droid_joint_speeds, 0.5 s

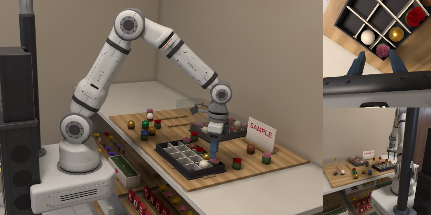R joints 32 20 109 0 51 13, 472 -258 869, 1 0 -100, 71 70 0, 50. Torso joints 362. Base. Camera -265 -1177 1404, 46 83 -31, 88 -47 6

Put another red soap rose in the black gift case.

[-0.11, 0.33, -0.59, 0.00, 0.26, 0.12, 0.54, 0.000, 0.000, 0.000, 0.000]
